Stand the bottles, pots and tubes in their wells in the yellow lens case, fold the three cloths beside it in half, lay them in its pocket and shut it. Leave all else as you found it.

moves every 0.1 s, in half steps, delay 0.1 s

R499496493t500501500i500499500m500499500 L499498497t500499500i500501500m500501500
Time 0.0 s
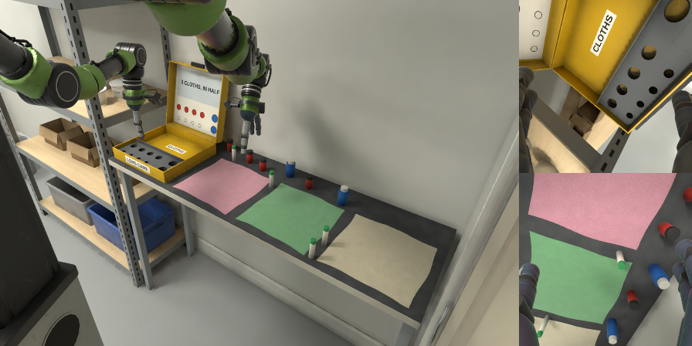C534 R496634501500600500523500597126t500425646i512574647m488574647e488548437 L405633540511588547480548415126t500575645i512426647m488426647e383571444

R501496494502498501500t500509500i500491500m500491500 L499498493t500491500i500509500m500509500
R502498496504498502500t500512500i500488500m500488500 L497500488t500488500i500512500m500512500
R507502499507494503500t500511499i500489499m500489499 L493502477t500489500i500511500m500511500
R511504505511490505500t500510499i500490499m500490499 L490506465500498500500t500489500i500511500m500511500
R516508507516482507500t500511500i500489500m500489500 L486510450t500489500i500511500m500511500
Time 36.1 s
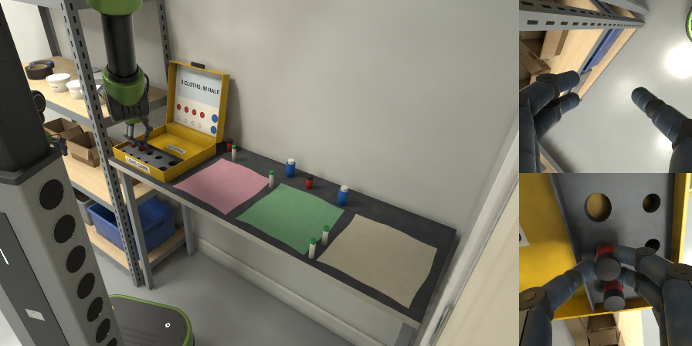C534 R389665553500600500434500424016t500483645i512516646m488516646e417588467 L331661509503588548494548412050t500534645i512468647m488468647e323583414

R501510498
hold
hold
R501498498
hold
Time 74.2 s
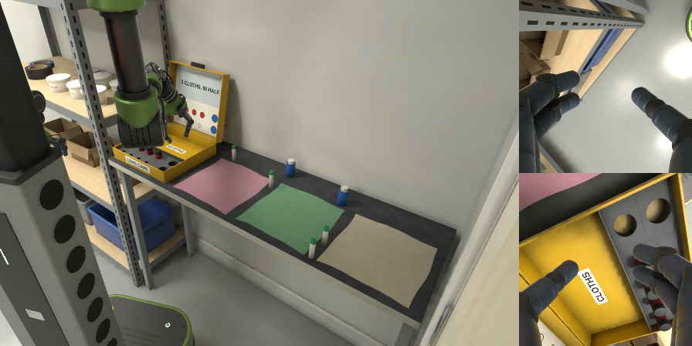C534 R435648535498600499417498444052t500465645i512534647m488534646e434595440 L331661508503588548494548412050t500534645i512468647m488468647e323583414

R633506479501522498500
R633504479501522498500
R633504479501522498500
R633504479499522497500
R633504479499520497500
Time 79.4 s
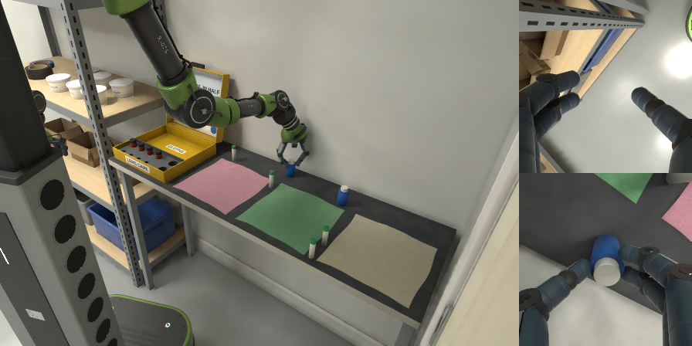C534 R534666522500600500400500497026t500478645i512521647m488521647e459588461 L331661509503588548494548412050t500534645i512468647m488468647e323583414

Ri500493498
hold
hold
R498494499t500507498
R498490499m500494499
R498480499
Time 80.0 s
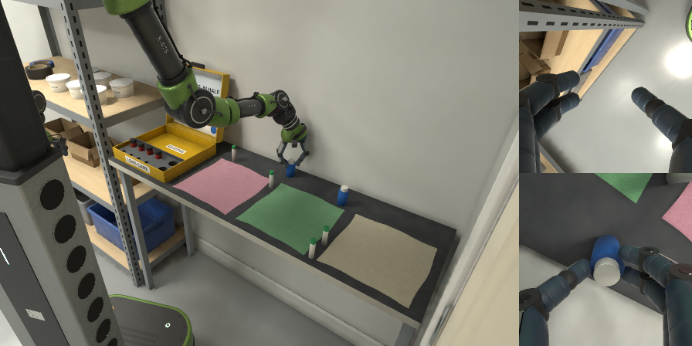C534 R534666522500600500400500497025t500478645i512520647m488521646e459588461 L331661509503588548494548412050t500534645i512468647m488468647e323583414

R498472499
R499462497t500508498
R497452497
R497444497
R496438498m500494498
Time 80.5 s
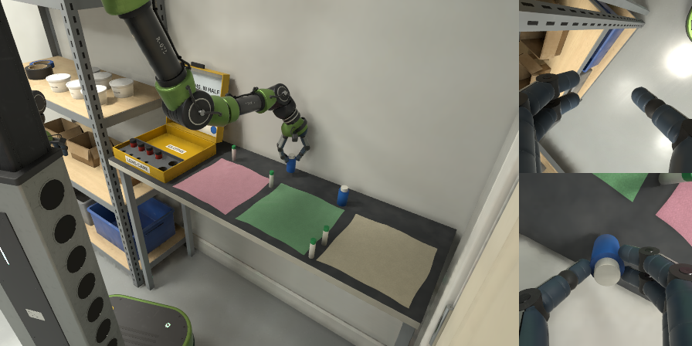C534 R534660522500600500400500497025t500478645i512520647m488521647e458589460 L331661508503588548494548412050t500534645i512468647m488468647e323582414

R494436499500498500500
R485440500
R469446501500496500500
R451456502500494500500
R430466503500490500500
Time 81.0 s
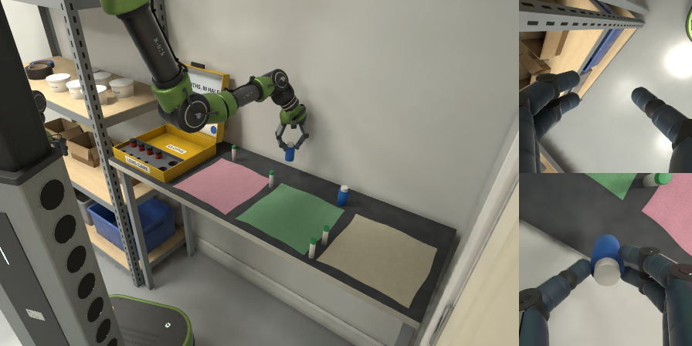C534 R531648522500600500400500495025t500478645i512520647m488521647e455590458 L331661509503588548494548412050t500534645i512468647m488468647e323583414

R411476503500486500500
R392486506500484500500
R377492505499482502500
R370498506499480502500i500492497m500493498
R366498505499480502500t500509497
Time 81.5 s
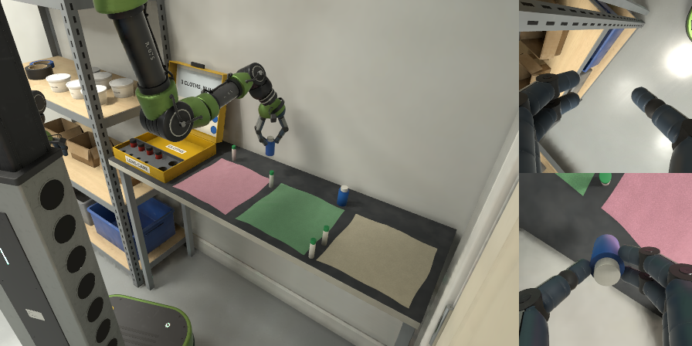C534 R511644523500600500401500485025t500478645i512520647m488521647e446593451 L331661509503588548494548412050t500534645i512468647m488468647e323583414

R365500507500480500500
R365500507500480500500i500492498
R365500507500480500500
R368500506501480503500
R368500506501480503500
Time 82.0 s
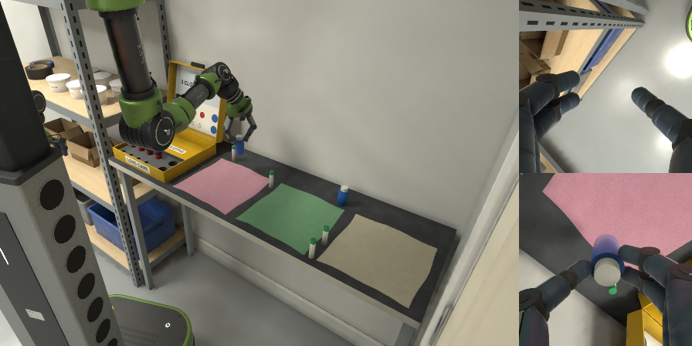C534 R484644525501600500404501471025t500479645i512520647m488521647e437595441 L331661508503588548494548412050t500534645i512468647m488468647e323583414

R367500507501480503500
R365500507499480502500
R365500507499480502500
R365500507499482502500
R366500509501482503500
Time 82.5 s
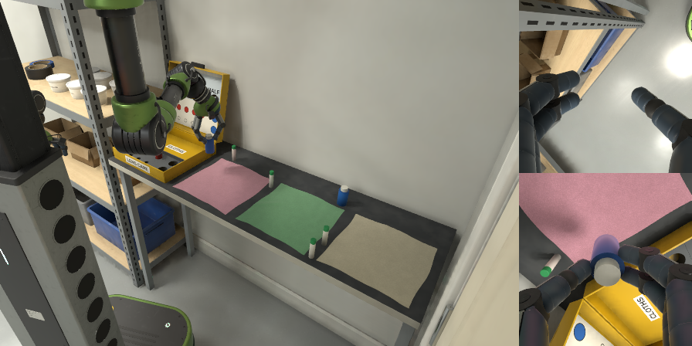C534 R457645526501600500409501458025t500479645i512520647m488521647e434595434 L331661508503588548494548412050t500534645i512468647m488468647e323583414

R371502507501482503500
R379506506501482503500
R394510507499484502500
R412514506499486502500
R434520505499490502500
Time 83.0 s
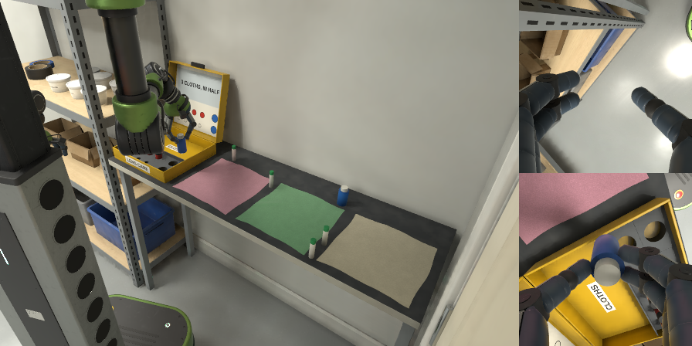C534 R433646528501600500415501447025t500479645i512520647m488521647e434595434 L331661508503588548494548412050t500534645i512468647m488468647e323583414

R453526503
R471532500501496503500
R485536500
R496536498
R499536497500500500500
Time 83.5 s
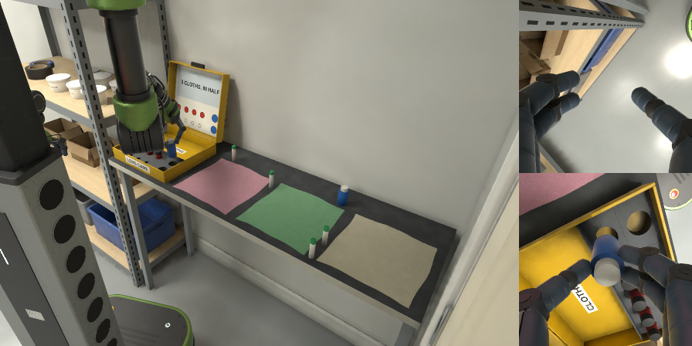C534 R425652528500600500417500444025t500479645i512520647m488521647e434595436 L331661508503588548494548412050t500534645i512468647m488468647e323583414

R501530498
R501524498
R500516500
R500512500
hold
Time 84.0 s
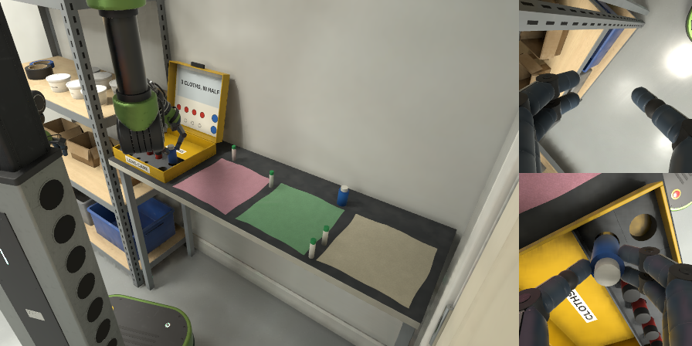C534 R425657528500600500417500444025t500479645i512520647m488521647e434595436 L331661508503588548494548412050t500534645i512468647m488468647e323583414

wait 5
R501500498
R503500499
hold
hold
hold
hold
R499500497
R497502497
R497504497
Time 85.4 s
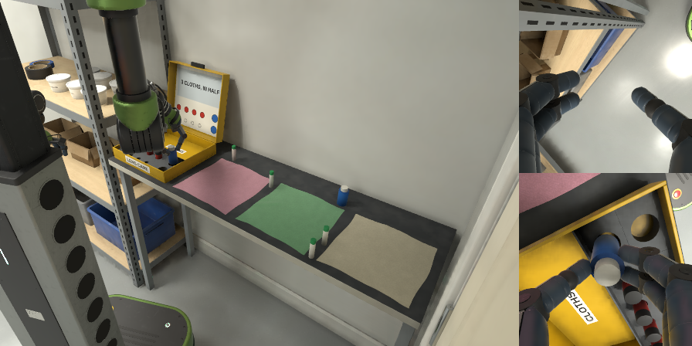C534 R425658529500600500417500444025t500479645i512520647m488521647e434595436 L331661508503588548494548412050t500534645i512468647m488468647e323583414

R499506497
R500508500
R500510500
R500512500
R501514498
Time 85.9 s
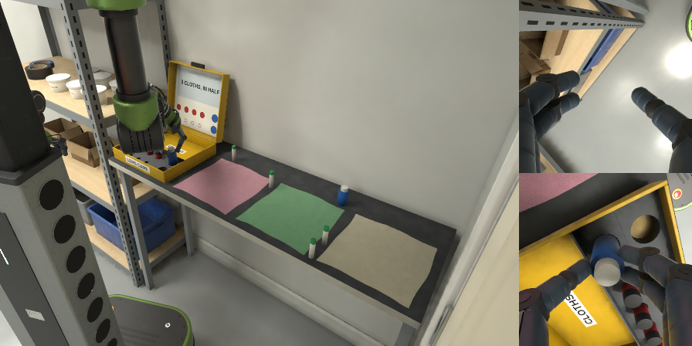C534 R425660528500600500417500444025t500479645i512520647m488521647e434595436 L331661508503588548494548412050t500534645i512468647m488468647e323583414

R499514497
R499514497
R500514500
R500514500
R500514500
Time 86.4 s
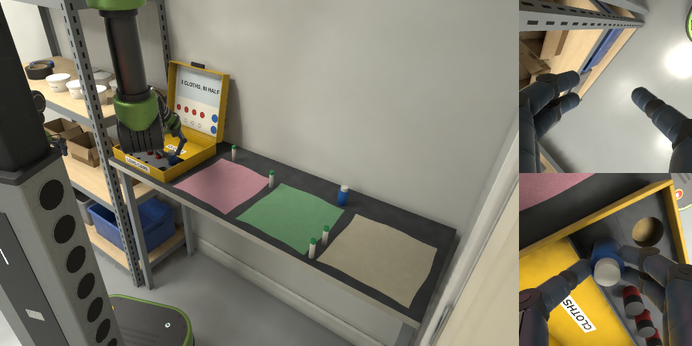C534 R425663528500600500417500444025t500479645i512520647m488521647e434595436 L331661508503588548494548412050t500534645i512468647m488468647e323583414

R501512498
R501508498
hold
hold
R501498498
hold
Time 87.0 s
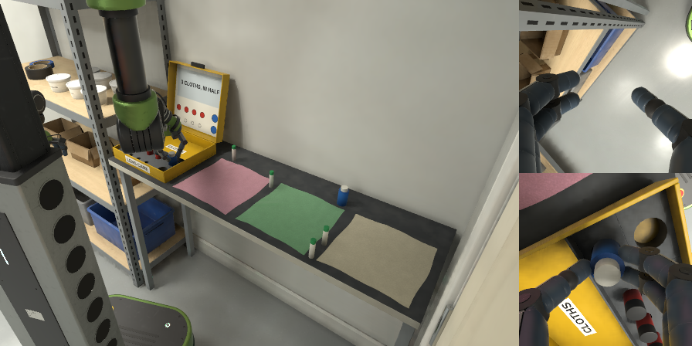C534 R425665528500600500417500444025t500479645i512520647m488521647e434595437 L331661508503588548494548412050t500534645i512468647m488468647e323582414

hold
hold
Rt500507498m500492497
hold
Rt500504499i500495499m500496499
Rt500501500i500499500m500500501
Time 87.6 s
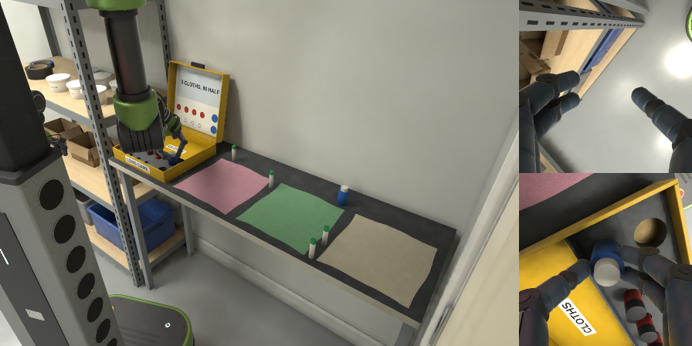C534 R425664528500600500417500444025t500478645i512520647m488520646e434595437 L331661508503588548494548412050t500534645i512468647m488468647e323583414

Rt500499500i500502500m500502500
Rt500498500i500503500m500503500
Rt500497500i500504500m500504500
Rt500493500i500508500m500507500
Rt500490500i500511500m500510500
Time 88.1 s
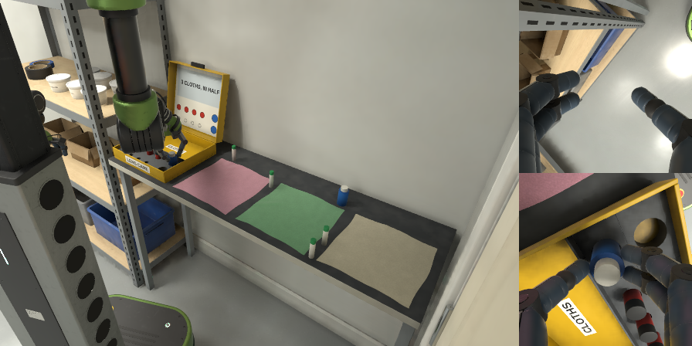C534 R425664528500600500417500444031t500476645i512523647m488524647e434595437 L331661508503588548494548412050t500534645i512468647m488468647e323583414

hold
Rt500495500i500505499
hold
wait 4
R498496499
R498492499
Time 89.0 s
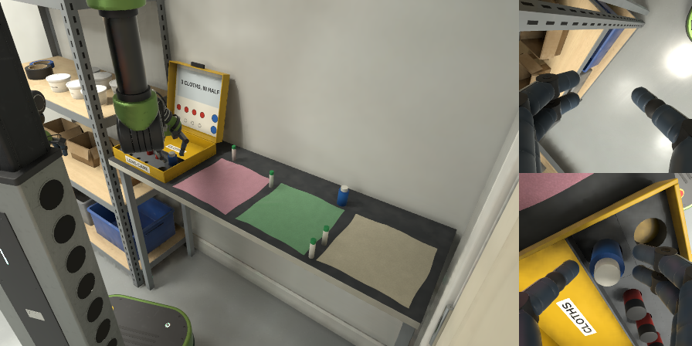C534 R425664528500600500417500444051t500465646i512534646m488534647e434595437 L331661508503588548494548412050t500534645i512468647m488468647e323583414

R499486497
R501478498
R501468498
R501458498
R503450499
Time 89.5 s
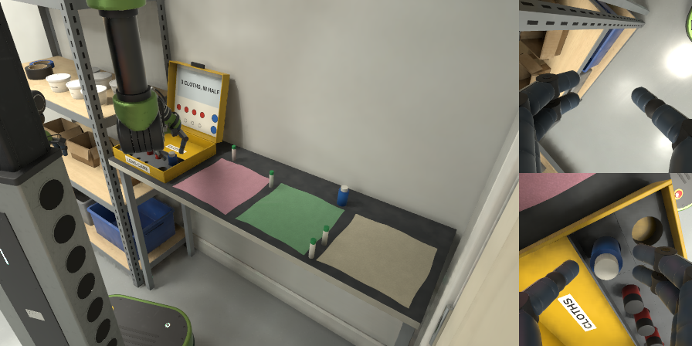C534 R425661528500600500417500444051t500465646i512534646m488534647e434595436 L331661508503588548494548412050t500534645i512468647m488468647e323583414

R509446495
R519446491500502500500
R535452485500504500500
R555462481500508500500
R575474475500512500500
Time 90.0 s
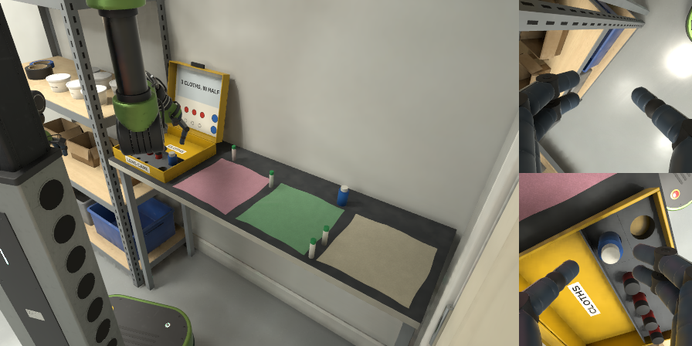C534 R427651527500600500417500445051t500465646i512534646m488534647e434595434 L331661508503588548494548412050t500534645i512468647m488468647e323583414

R594484468500514500500
R611494463500516500500
R622500459501518498500
R628504455499518497500
R630504456499518497500
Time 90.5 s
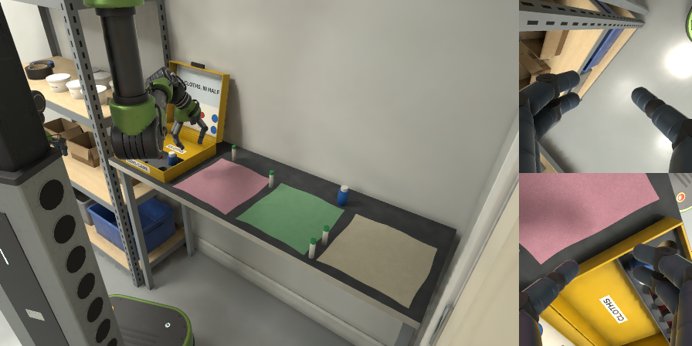C534 R449648521499600500411499454051t500465646i512534646m488534647e434595426 L331661508503588548494548412050t500534645i512468647m488468647e323583414

R631504454499518497500
R632504457501518498500
R633504455501520498500
R632504457501520498500
R633504455499520497500
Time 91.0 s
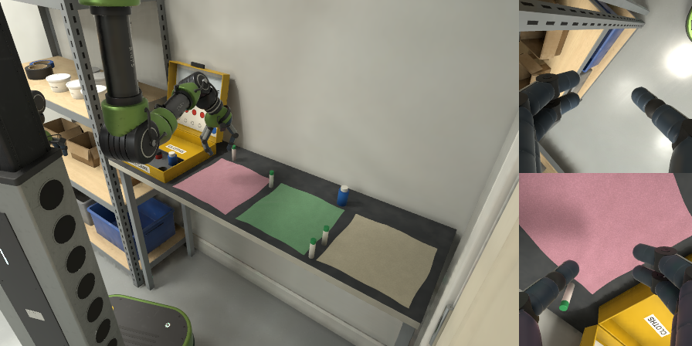C534 R473649513499600500406499465051t500465646i512534646m488534647e431595424 L331661508503588548494548412050t500534645i512468647m488468647e323583414

R632504457499518497500
R632504457499518497500
R632504457499518497500
R632504457501518498500
R633504455501518498500
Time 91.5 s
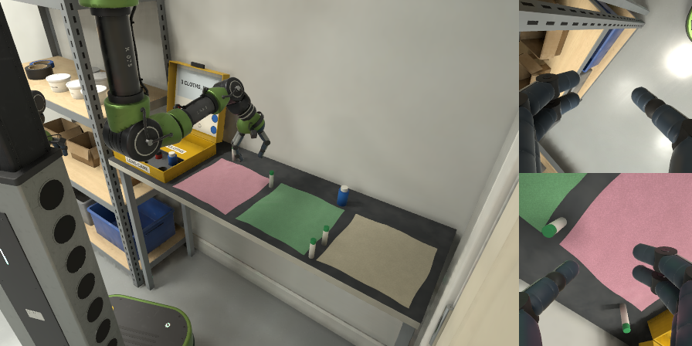C534 R499650504499600500403499477051t500465646i512534646m488534647e431595431 L331661508503588548494548412050t500534645i512468647m488468647e323583414

R633504455501520498500
R632504457499520497500
R632504457499520497500
R632504457498518499500
R632502457498518499500
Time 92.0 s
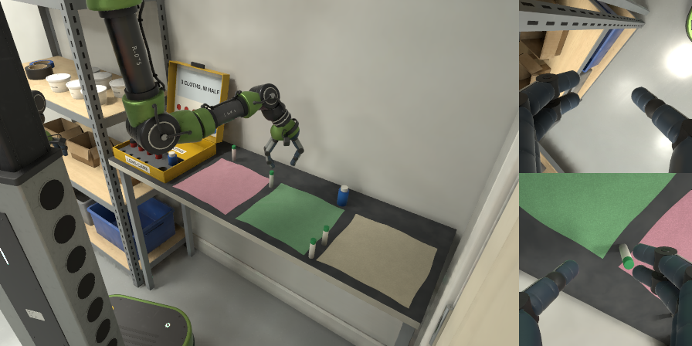C534 R526651496499600500400499491051t500465646i512534646m488534647e441595440 L331661508503588548494548412050t500534645i512468647m488468647e323583414

R630502456499518497500
R630502456501518498500
R627504457501518498500
R620504458501518498500
R608508461499516497500
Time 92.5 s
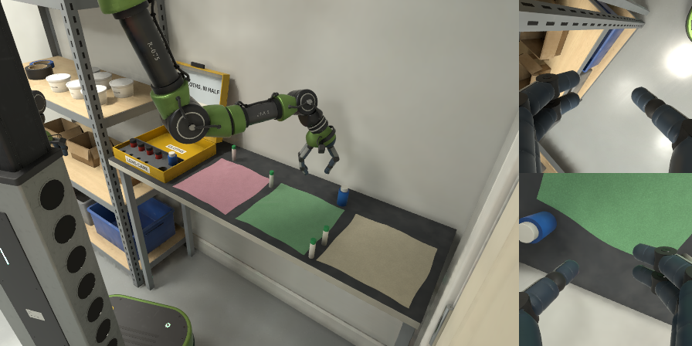C534 R553652488499600500400499503051t500465646i512534646m488534647e459591448 L331661508503588548494548412050t500534645i512468647m488468647e323583414

R592512467499514497500
R572518473499510497500
R550524481500508500500
R532528488
R516534494
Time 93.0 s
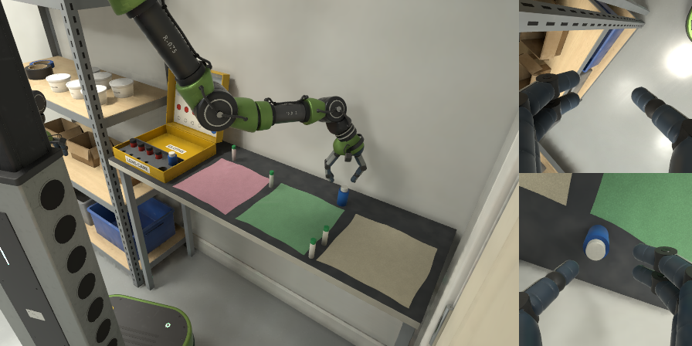C534 R572656481499600500401499513051t500465646i512534646m488534647e475584452 L331661508503588548494548412050t500534645i512468647m488468647e323583414

R503536497
R499536497
R496532498499500497500
R496528498
R498520499
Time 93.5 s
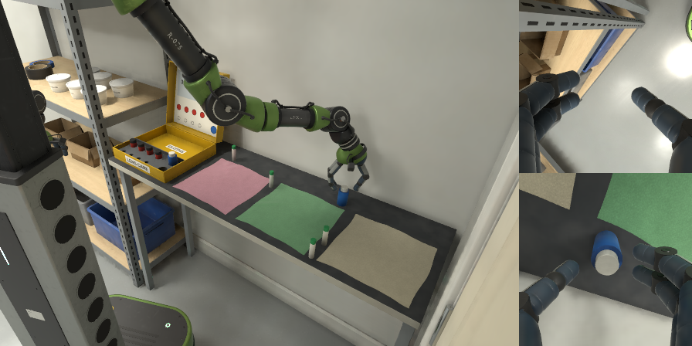C534 R574663481499600500401499514051t500465646i512534646m488534647e480581453 L331661508503588548494548412050t500534645i512468647m488468647e323583414

R498514499
R498508499
hold
hold
hold
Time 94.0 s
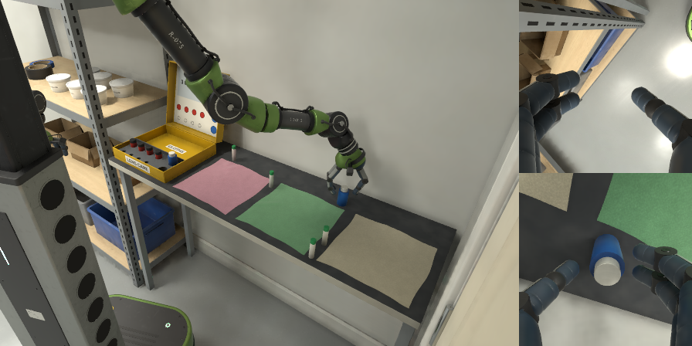C534 R574667481500600500401500514051t500465646i512534646m488534647e481581453 L331661508503588548494548412050t500534645i512468647m488468647e323583414

hold
hold
hold
R496496498
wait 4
Rt500505500i500495500m500495500
hold
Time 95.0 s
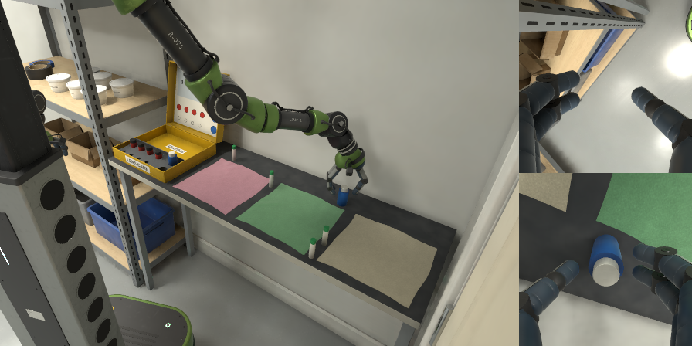C534 R574667481500600500401500514051t500466646i512534646m488534647e480581453 L331661508503588548494548412050t500534645i512468647m488468647e323583414

Rt500505500i500495500m500495500
Rt500505500i500495500m500495500
Rt500505500i500495500m500494500
Rt500505500i500495500m500494500
Rt500505500i500495500m500494500
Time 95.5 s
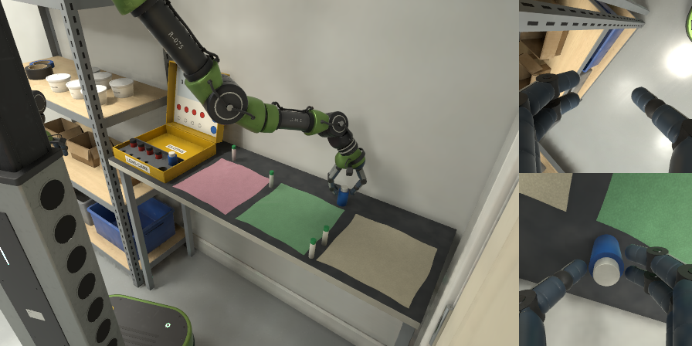C534 R574667481500600500401500514035t500474646i512526646m488525647e481581453 L331661508503588548494548412050t500534645i512468647m488468647e323583414

Rt500505500i500495500m500494500
Rt500505500i500495500m500494500
Rt500500499i500495500m500499500
Rt500503499i500499500m500497499
Rt500507498i500497499m500495498
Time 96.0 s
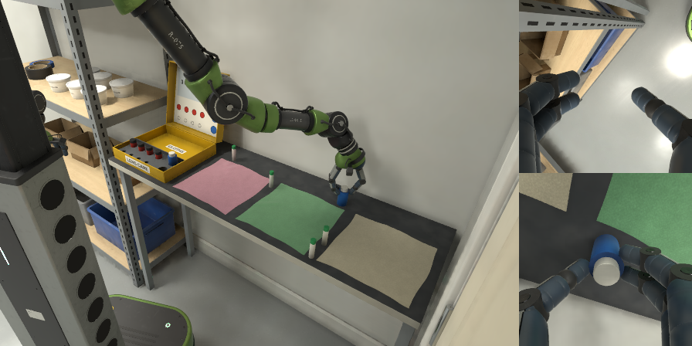C534 R574666481500600500401500514027t500476646i512521647m488521647e481581453 L331661508503588548494548412050t500534645i512468647m488468647e323583414

Rt500510497i500496498m500494498
Ri500495498m500494498
Rm500493498
Ri500494499
Rm500492498
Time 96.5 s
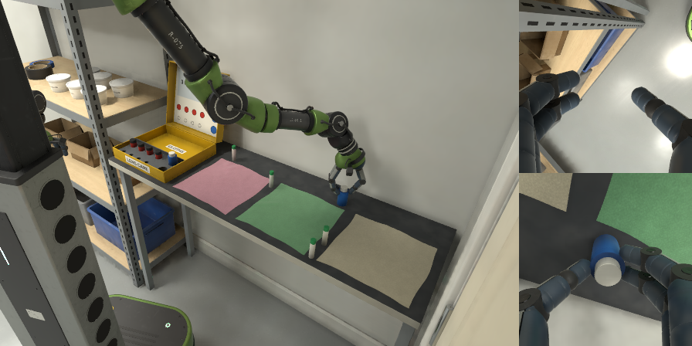C534 R574667481500600500401500514025t500479645i512521646m488521647e481581453 L331661508503588548494548412050t500534645i512468647m488468647e323583414

Ri500493498
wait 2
R498494499t500509498
R498488499
R498480499
R496470498
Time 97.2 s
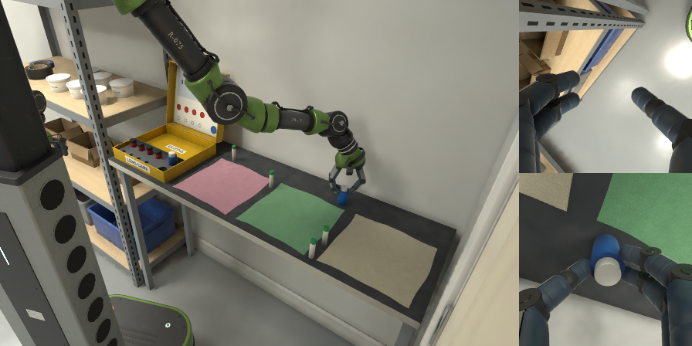C534 R574666481500600500401500514025t500479645i512521647m488520647e480581453 L331661508503588548494548412050t500534645i512468647m488468647e323583414

R496462498
R496452498
R496444498
R498438499
R493436501
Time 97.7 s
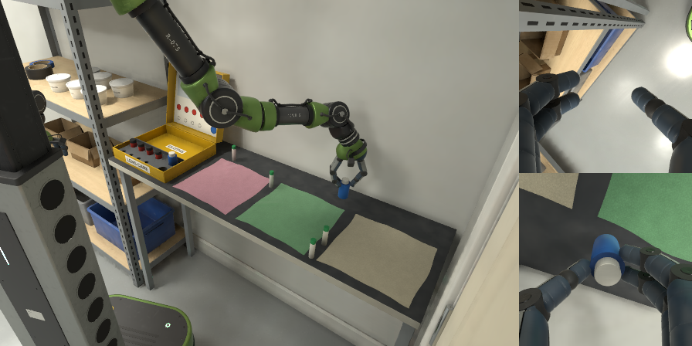C534 R573657481500600500401500514025t500479646i512521647m488520647e478583452 L331661508503588548494548412050t500534645i512468647m488468647e323583414

R486440502
R471446506500498500500
R456454511
R434466514500496500500
R415474518500494500500
